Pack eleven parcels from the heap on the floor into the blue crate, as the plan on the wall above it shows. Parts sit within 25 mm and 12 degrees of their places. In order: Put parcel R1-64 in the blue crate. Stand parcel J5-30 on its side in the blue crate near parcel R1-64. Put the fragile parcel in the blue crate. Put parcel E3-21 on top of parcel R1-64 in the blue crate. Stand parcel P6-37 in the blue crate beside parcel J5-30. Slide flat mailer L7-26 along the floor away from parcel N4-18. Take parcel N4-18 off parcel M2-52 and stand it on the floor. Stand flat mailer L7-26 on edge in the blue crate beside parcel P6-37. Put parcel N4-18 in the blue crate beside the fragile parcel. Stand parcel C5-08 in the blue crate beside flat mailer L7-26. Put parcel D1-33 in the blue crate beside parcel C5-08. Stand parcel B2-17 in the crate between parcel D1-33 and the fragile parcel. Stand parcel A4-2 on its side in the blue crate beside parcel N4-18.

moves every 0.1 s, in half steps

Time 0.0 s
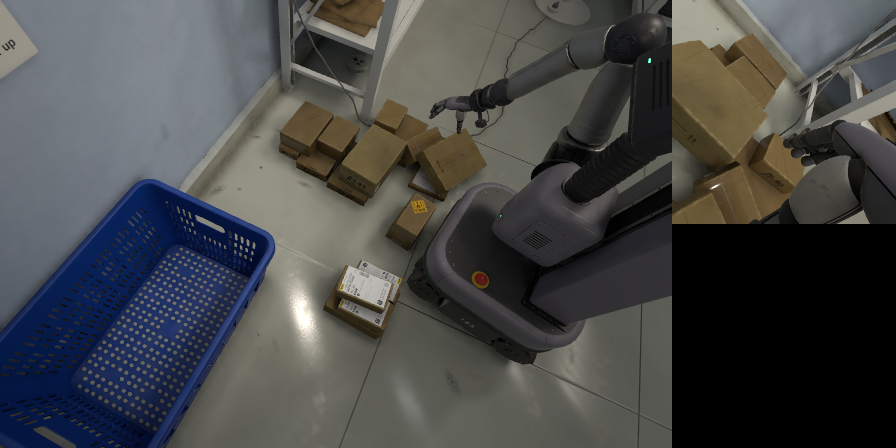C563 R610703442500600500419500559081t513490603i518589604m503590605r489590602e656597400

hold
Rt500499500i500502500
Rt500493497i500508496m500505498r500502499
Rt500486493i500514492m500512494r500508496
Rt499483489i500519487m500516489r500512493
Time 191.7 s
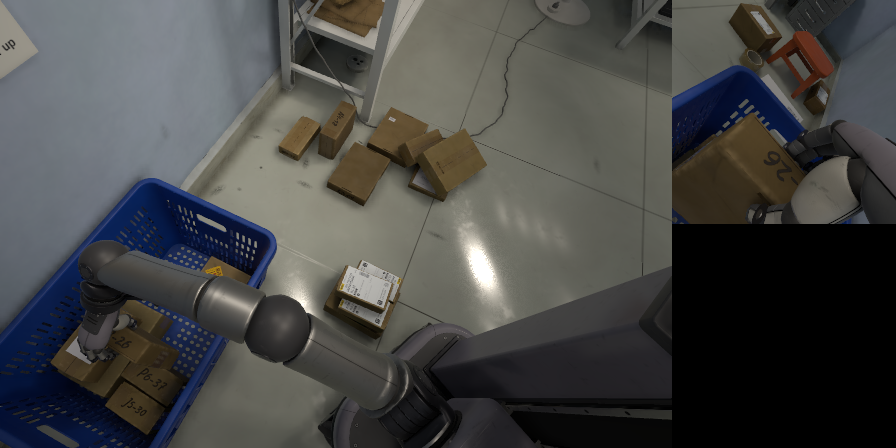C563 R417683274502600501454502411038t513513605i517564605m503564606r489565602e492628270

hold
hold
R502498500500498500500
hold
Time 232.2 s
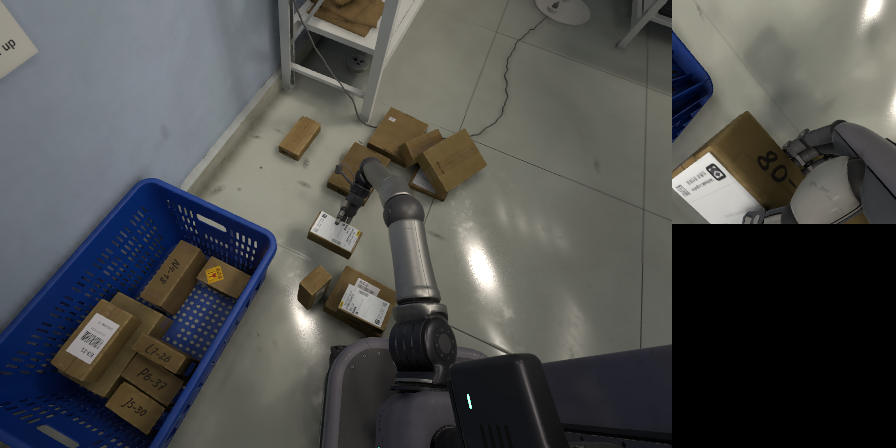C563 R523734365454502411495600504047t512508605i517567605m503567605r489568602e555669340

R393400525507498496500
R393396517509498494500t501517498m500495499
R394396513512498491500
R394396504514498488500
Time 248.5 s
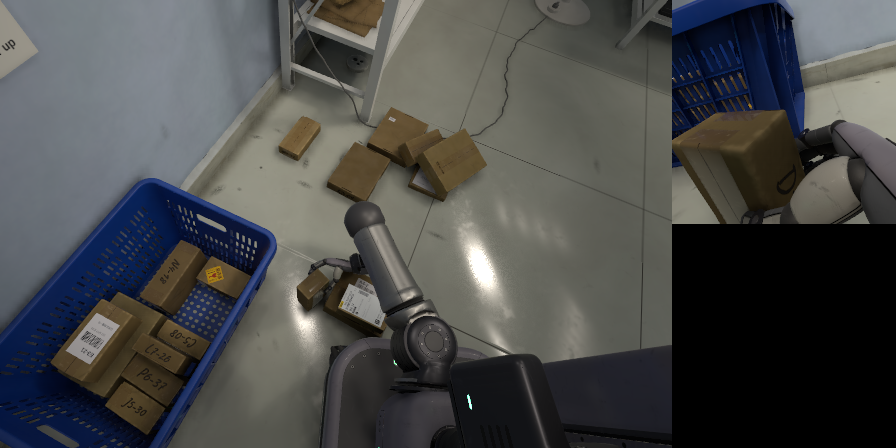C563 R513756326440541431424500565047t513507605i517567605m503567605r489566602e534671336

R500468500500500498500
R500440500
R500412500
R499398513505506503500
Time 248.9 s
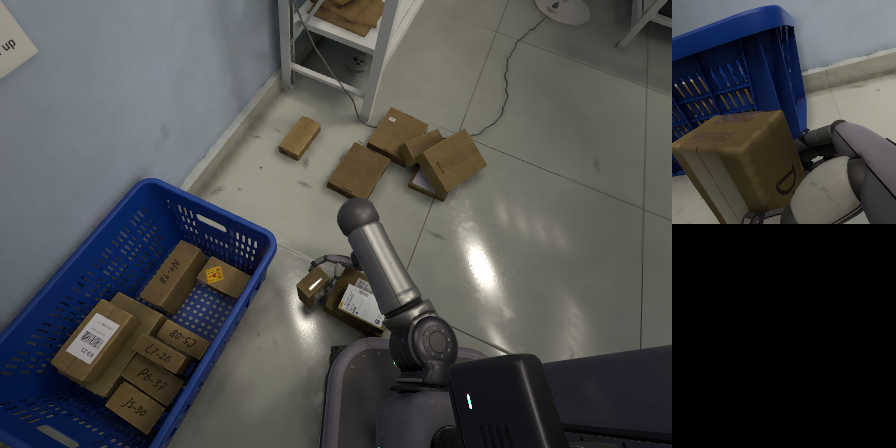C563 R513746326441542431424500565047t513507605i517567605m503566605r489566602e529665334

R499398535512518505500e474422480
R499410560518528508500e499428488
R497426577525536510500e513440495
R495438588528538512500
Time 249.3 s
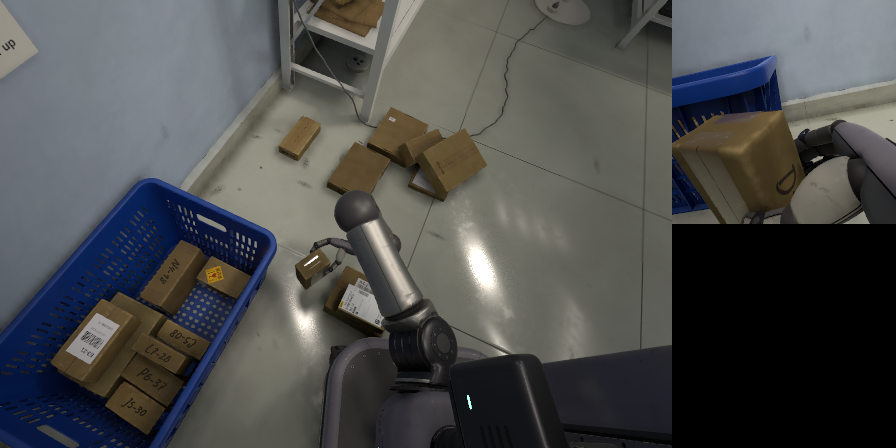C563 R512732336430546446435490575047t513507605i517567605m503566605r489566602e527653331

R493446593528540512500
R481450596526542512500
R467448597526542512500
R448444596524542513500
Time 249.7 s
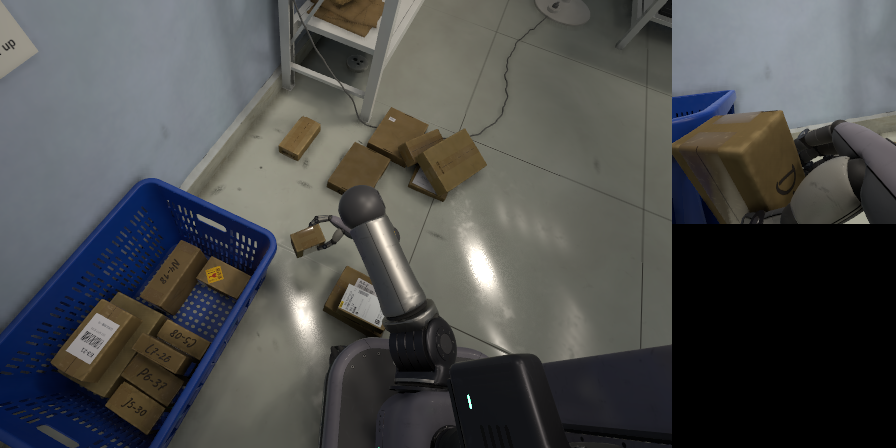C563 R508724352417547470455474585047t513507605i517567605m503566605r489566602e528647330

R430440592520540514500
R412434584516536514500
R399430575514532513500
R393424566509528512500
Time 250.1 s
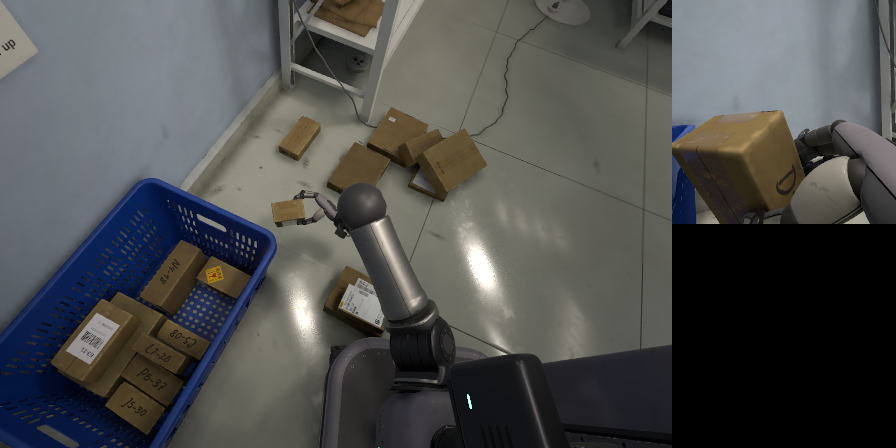C563 R494714367410543492474463589047t513507605i517566605m503566605r489566602e527640326

R391418559506524509500
R392410552502522508500
R394404546502522508500
R399400540500520506500
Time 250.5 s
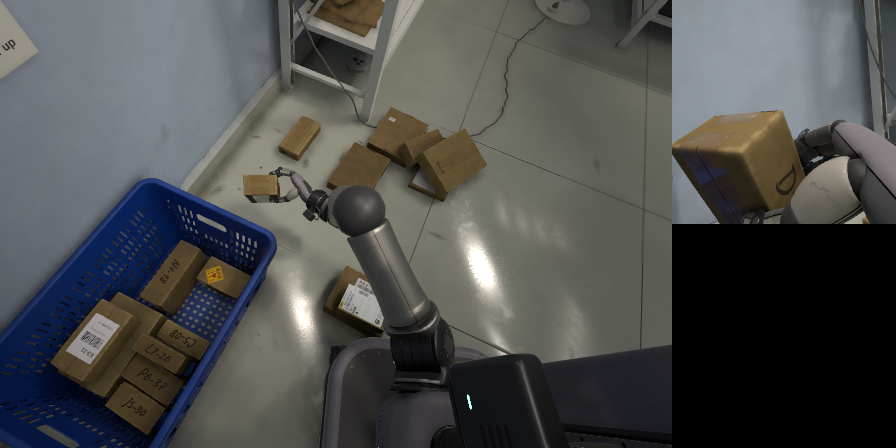C563 R476700376408539504488461591047t513507605i517566605m503566605r489566602e524631319

R404398535498520507500
R414404528497516505500
R431416520497514505500
R452438512
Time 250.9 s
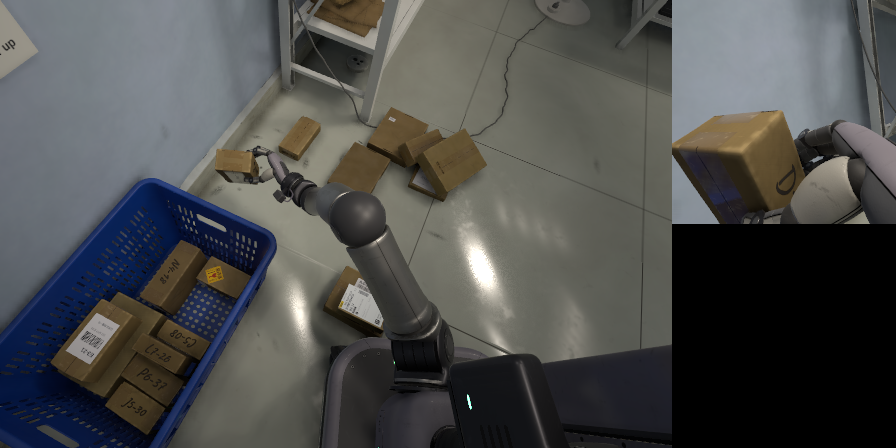C563 R464687380408537511496462592047t513507605i517566605m503566605r489566602e522624312

R474462504
hold
hold
hold
hold
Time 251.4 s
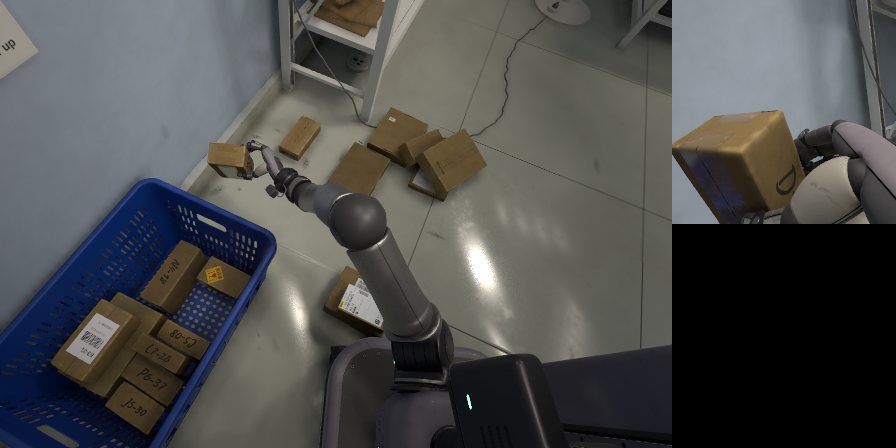C563 R460683381408536513498462593047t513507605i517566605m503566605r489566602e522622310

B500501500
B505507500
B515517500
B525528499
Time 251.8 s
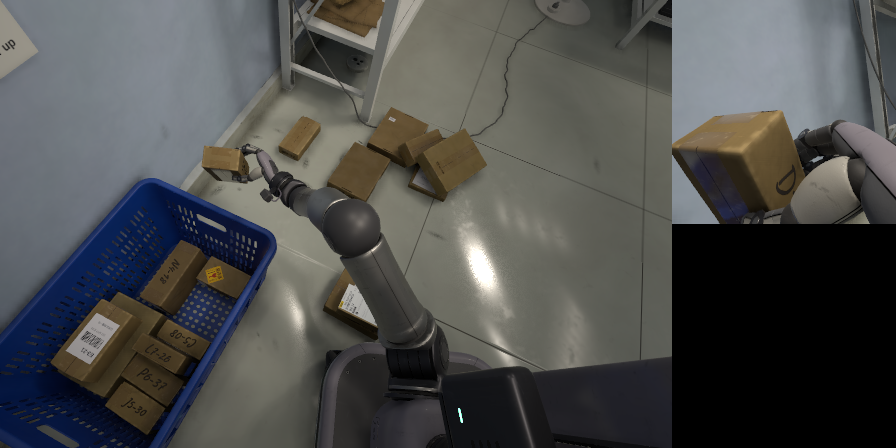C563 R456683377408536513498462593047t513507605i517566605m503566605r489566602e519622307

R498498499 B532536499
B536541499
B536541499
B533537499
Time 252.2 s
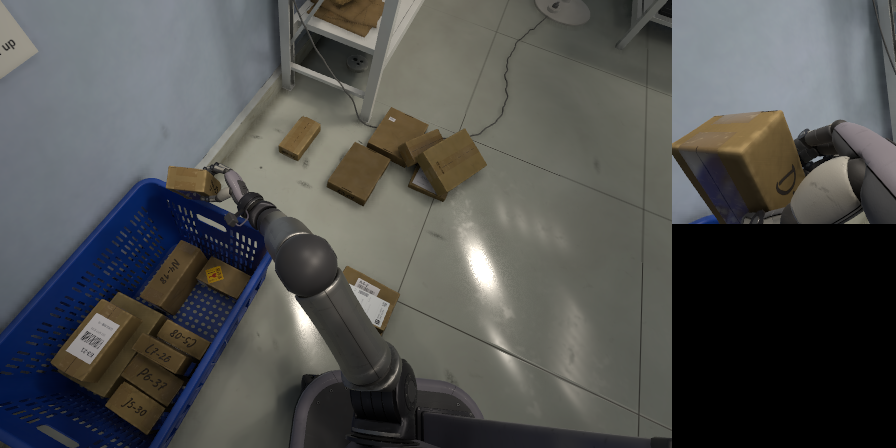C563 R439683361408536513498462593047t513507605i517566605m503566605r489566602e502622292

B526529500
B517519500
B506508500
hold
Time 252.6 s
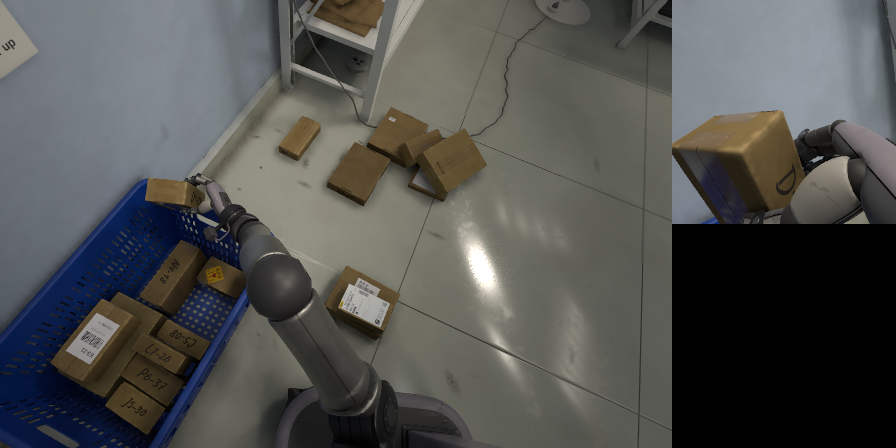C563 R432683355408536513499462593047t513507605i517566605m503566605r489566602e493622284

hold
hold
hold
R497502495495500497500
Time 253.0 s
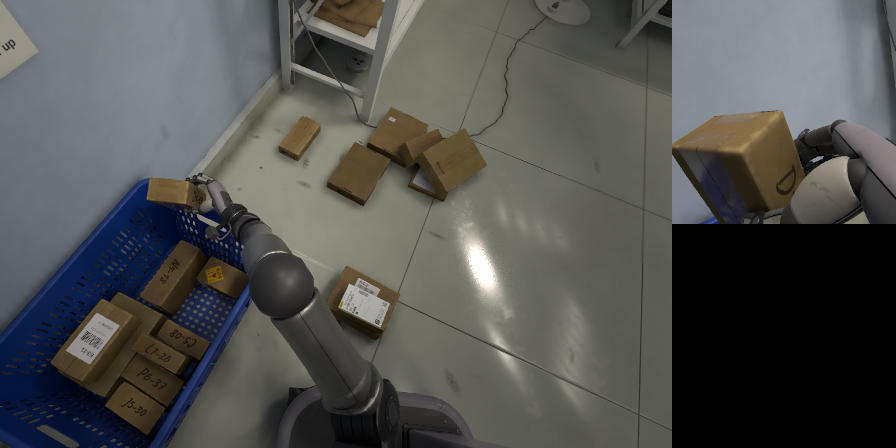C563 R432683355408536513499462593047t513507605i517566605m503566605r489566602e493622284

R492508492489502490500
R479516489482502484500
R464524488476504477500
R455530485470504472500
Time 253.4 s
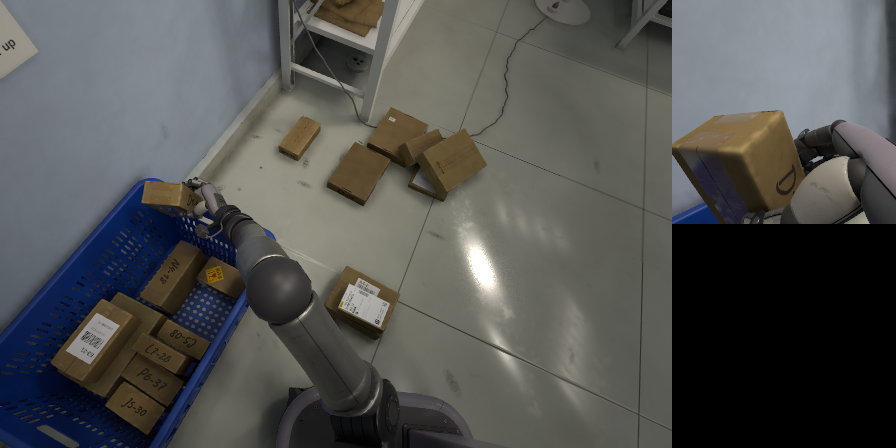C563 R429686354412546510497473596047t513507605i517566605m503566605r489566602e492621282

R452536481469506469500
R453538479469506467500
R459540477468506465500
R465538476468506463500
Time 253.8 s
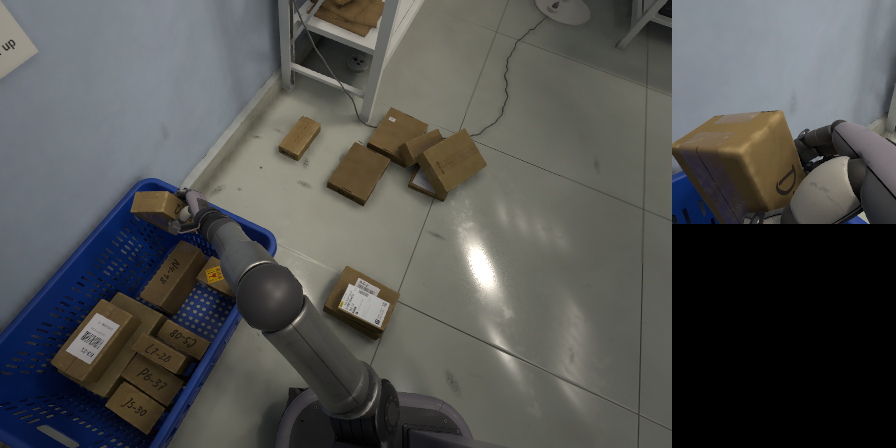C563 R421694350422563503497491600047t513507605i517566605m503566605r489566602e490622279

R470536472470508462500
R478534469471508460500
R481532468471508460500
R487528464471506460500
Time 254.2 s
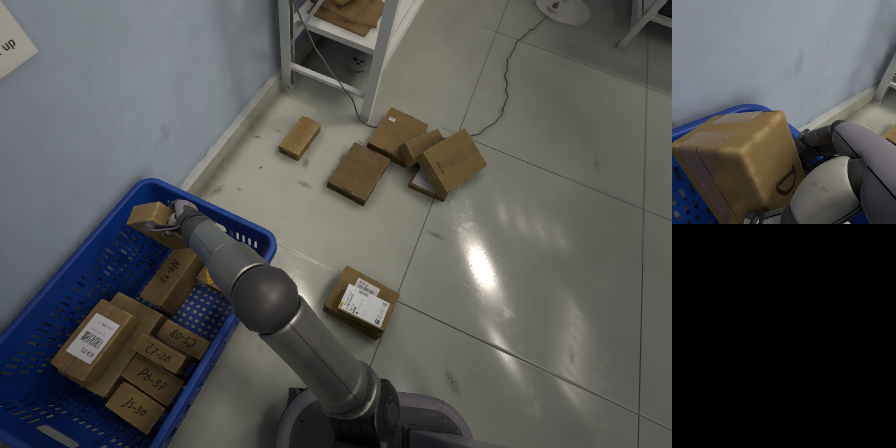C563 R418701345438578494501508600047t513507605i517567605m503566605r489566602e488623279

R493526463473506459500
R498522459473506459500
R502520458473506459500
R505516455473506459500
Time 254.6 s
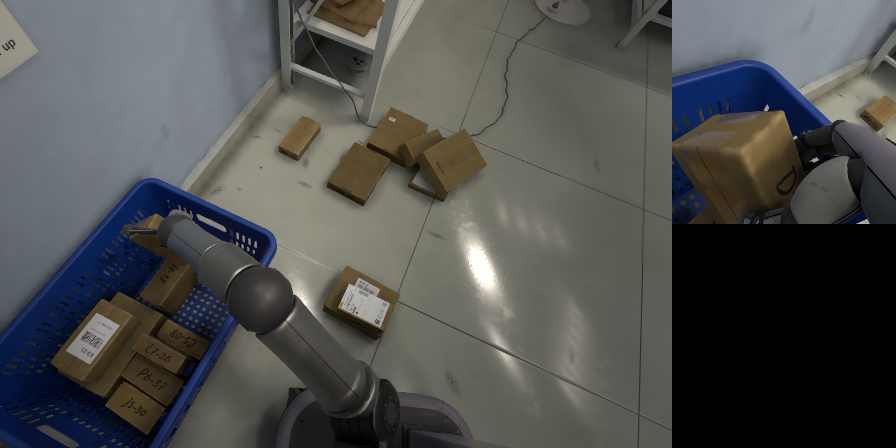C563 R418705338457589483508522597047t513507605i517567605m503566605r489566602e486625279

R508514450473506459500
R510508448475506459500t501522497i499489498m501492498e482520501
R512506443475506459500
R514502441477506456500
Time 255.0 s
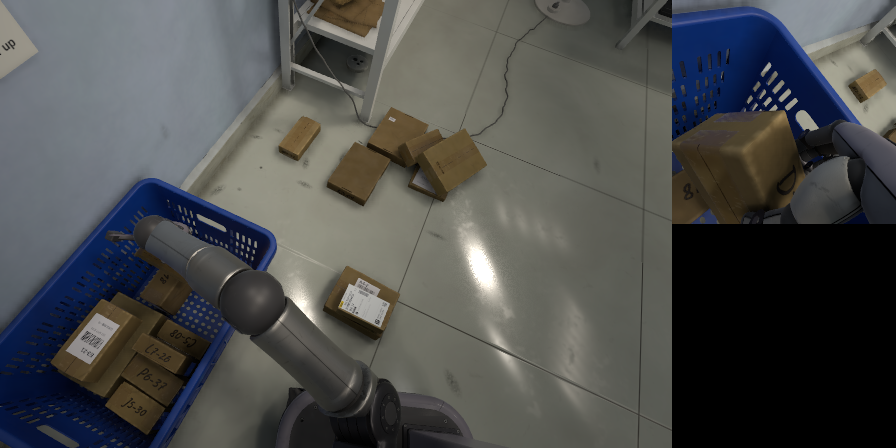C563 R420708330478593472518533593047t513507605i517567605m503566605r489566602e483628279

R515500436477504456500
R516494432477504456500
R517490428478504456500
R516488424480504455500
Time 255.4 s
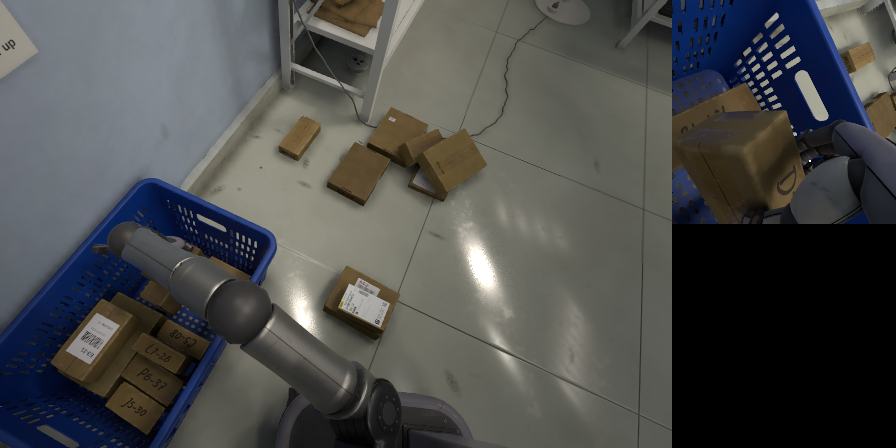C563 R423707318500592460530538588047t514507605i517567605m503566605r489566602e478632277

R516486424481504457500
R512486433485504465500
R509488446489502472500
R506490466493502481500
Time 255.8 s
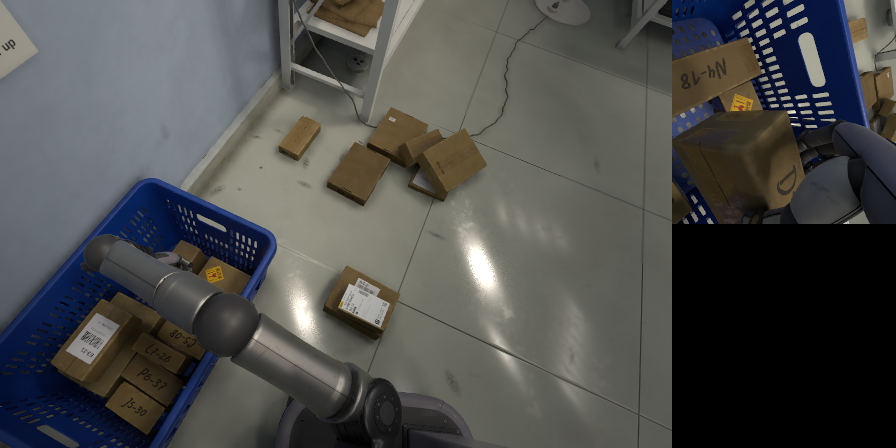C563 R426706308517587453539538584047t514507605i517567605m503566605r489565602e474635273

R504494483
hold
hold
Rt499522497i501488499
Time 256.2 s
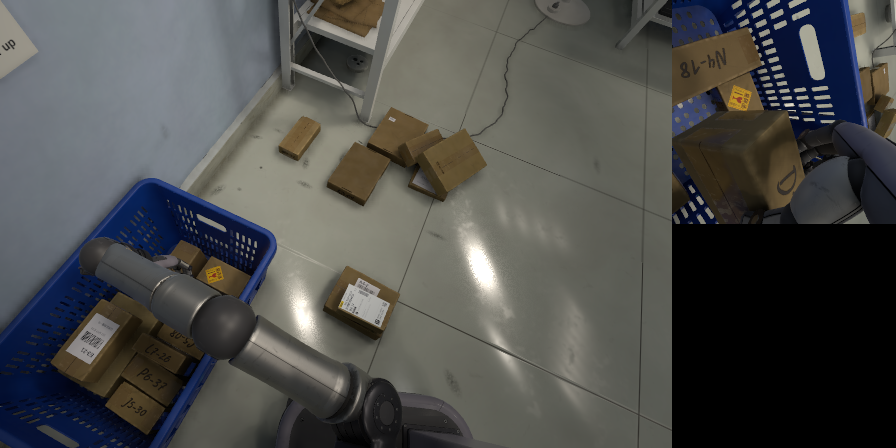C563 R426706306519586452540538583047t514507605i517567605m503566605r489565602e473636272

hold
R502508500
R502530500498498499500
R501560498497496497500
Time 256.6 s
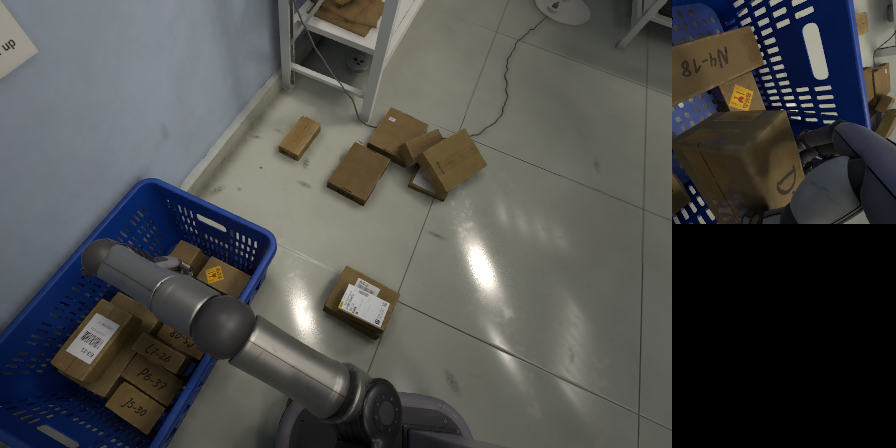C563 R426708306520585452540538583047t514507605i518567605m504566605r489566602e472637272

R501588498497494495500
R501604498497494495500
R501610498495496497500
R502606500497496497500t498522497r501496500
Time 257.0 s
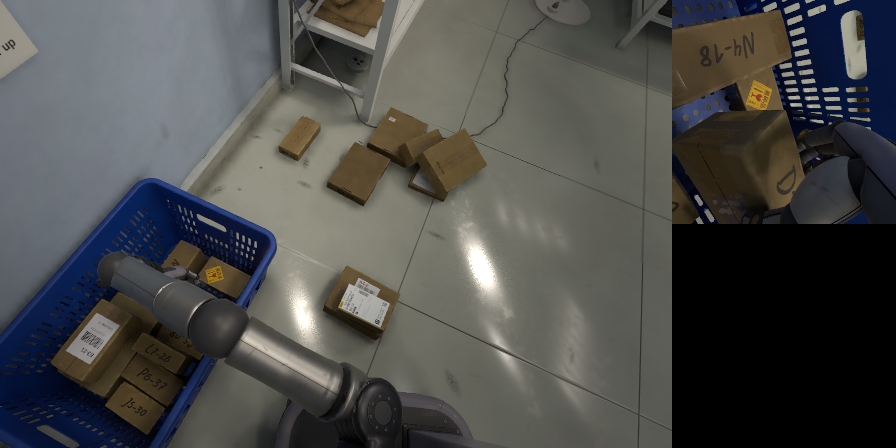C563 R426725306524584450539539584047t514507605i518567605m504566605r489566602e469647273

R500600500498498499500
R500594500
R498590500
R498588500
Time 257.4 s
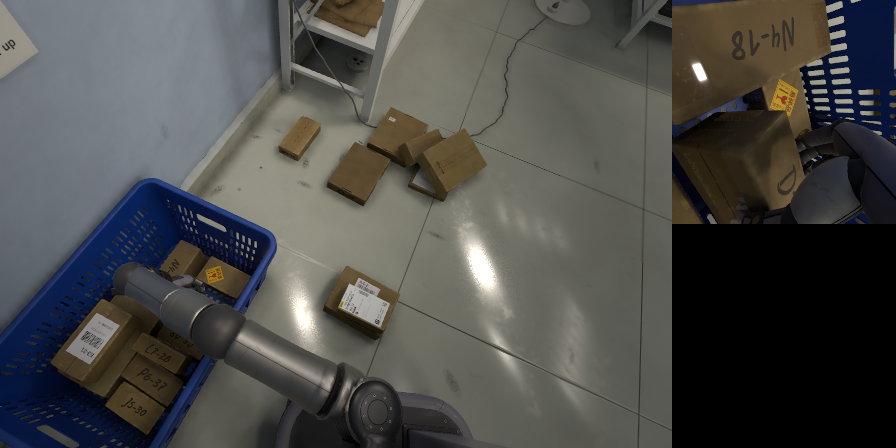C563 R426741306525583450538539584047t513507605i518567605m504566605r490566603e467659274

R498586500
R498578500
R498564499
R497550497
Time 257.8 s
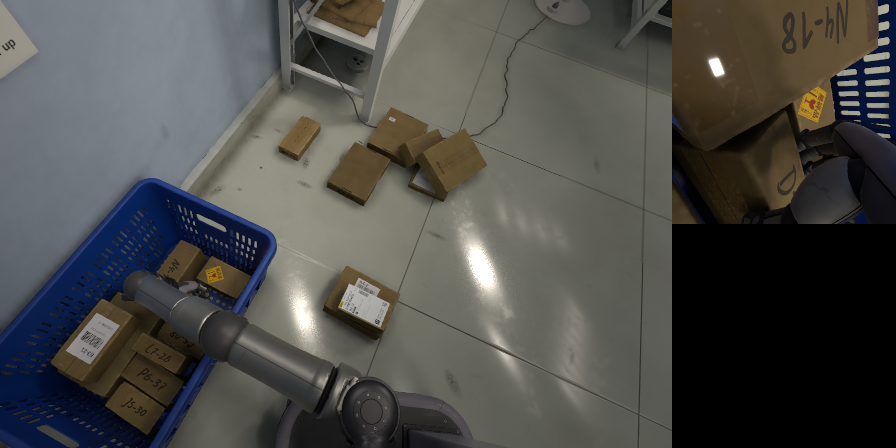C563 R426754306525583450538539584047t513507605i518567605m504566605r490566603e466673274

R497540497
R497530495
hold
R500506498
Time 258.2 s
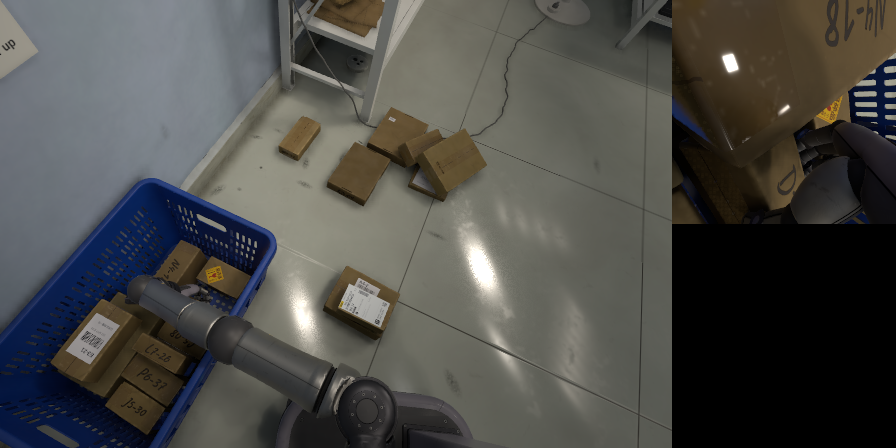C563 R426759305525583450538539584047t513507605i518567605m504566605r490566603e468682274

hold
hold
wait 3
Rt500511499i500494499m500496499r500498500
Rt500499500i500499500m500499500r500499500
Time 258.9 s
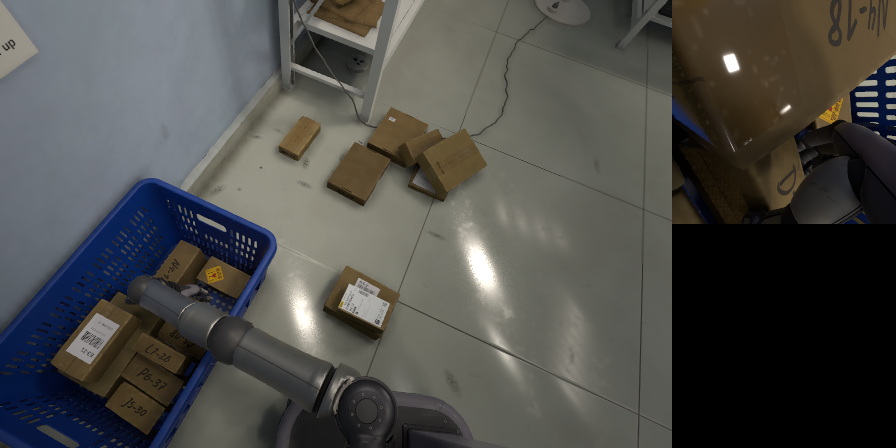C563 R426759305525583450538539584047t513507605i518567605m504567605r490566603e468683274

Rt500499500i500502500m500501500r500502500
Rt500498500i500503500m500503500r500503500
Rt499498500i500504500m500504500r500505500
R500498500t499493500i500509500m500510500r500511500
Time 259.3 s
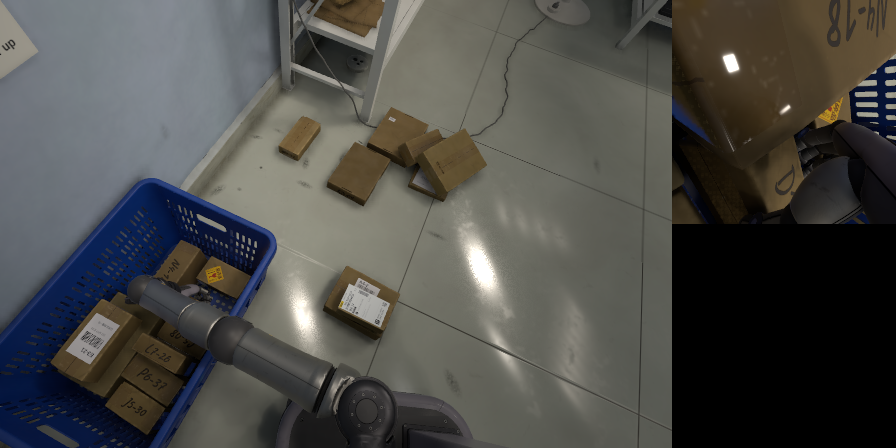C563 R426759305524583450538539584054t513504604i518570605m504569605r490569603e468682274

Rt499490500i500512500m500513500r500514500
hold
Rr500505499
hold
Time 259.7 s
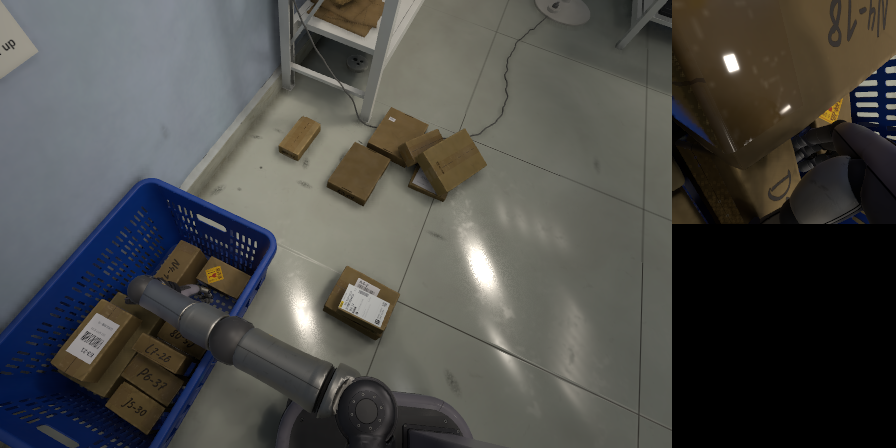C563 R426759305525583450538539584076t512493604i518582606m504582605r490582603e468683274

R501490504
R504476507
R507458513t500501500
R510444516
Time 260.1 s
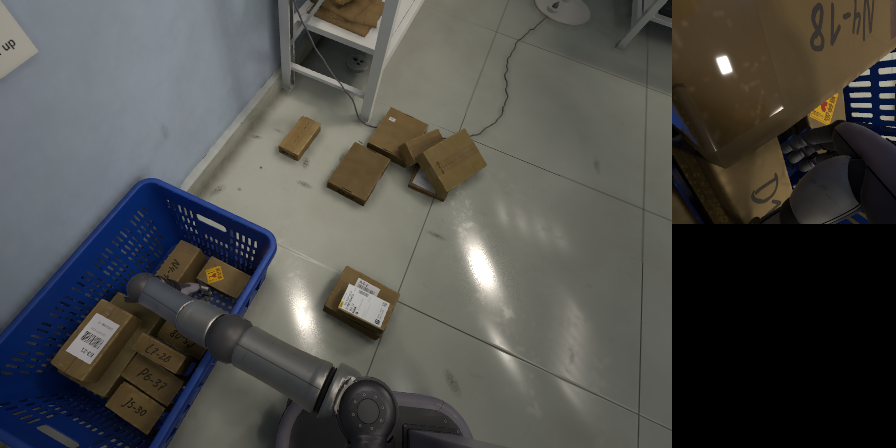C563 R426756306525583450538539584076t512493604i518582606m504582605r490582602e467678274

R514434513t500501500
R514428505t500503500
R514430498t500502500
R513436495
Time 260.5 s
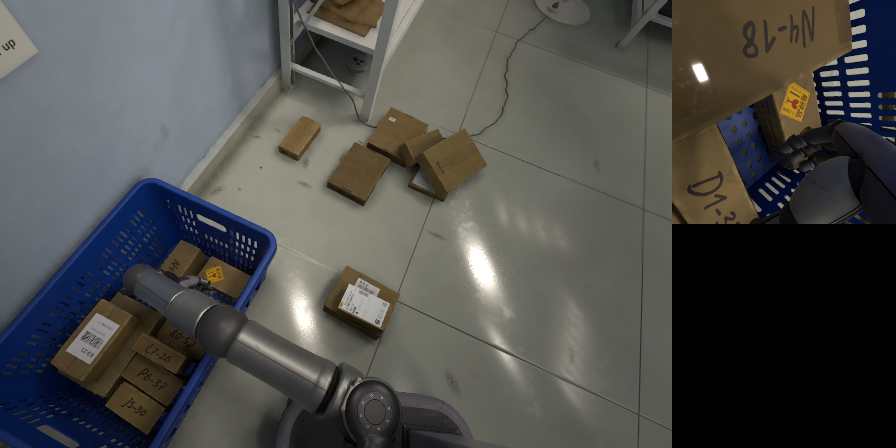C563 R428746308524583450538539584073t512496605i518582606m504582605r490582602e467664275

R511452495
R507470496
hold
hold
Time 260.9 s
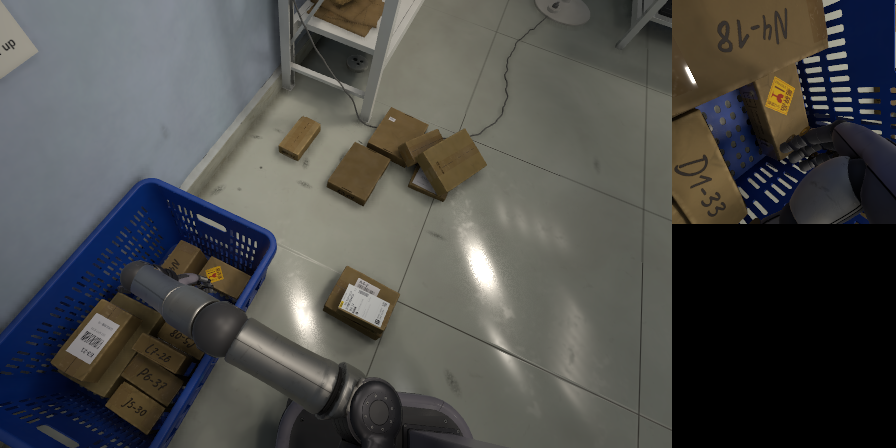C563 R429740307524583450538539584073t512496604i518582606m504582605r490582602e467657275

hold
hold
R509472504500502498500t500493499i500507499m500508500r500508500e511478510
R518446508499506496500
R535414516498512492500m500506500r500505500
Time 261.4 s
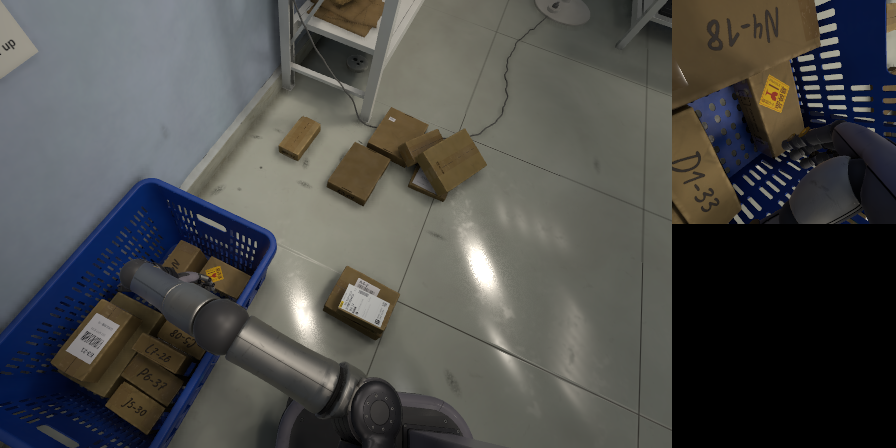C563 R430737308525583449539539583081t512491604i518588605m503588606r490588602e468654276

R552396520499518488500r500502500
R568384524498524486500
R579382525496528484500
R589386525496534483500
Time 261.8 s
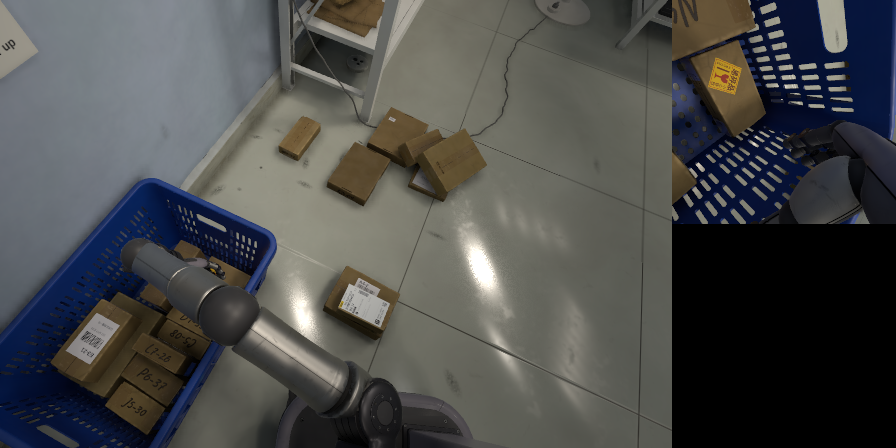C563 R440719311524581446552537577081t512490603i518589604m503590605r490590602e474641278

R599392522493538481500
R603406517493542481500
R606422512493544481500
R605450506493546481500
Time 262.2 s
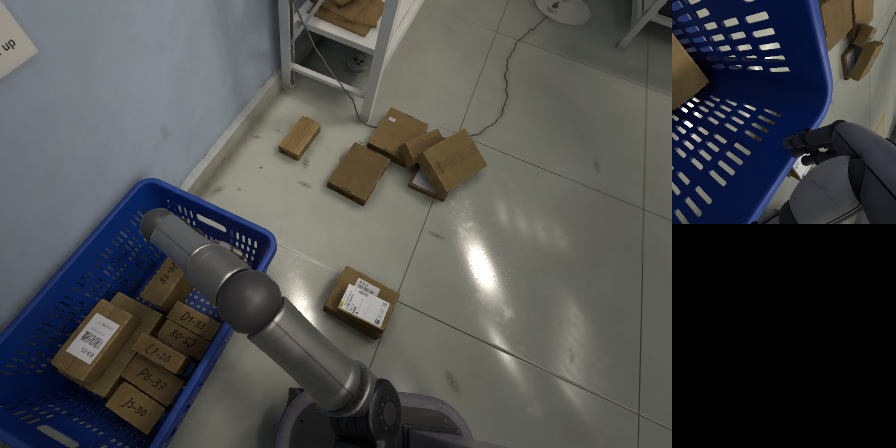C563 R456703314518577438571533562081t512490603i518589604m503590605r490591602e483629280

R601474501491546482500
R598498498491546482500e542482527
R594512495491546482500e538490528
R589524492492546484500e534496528
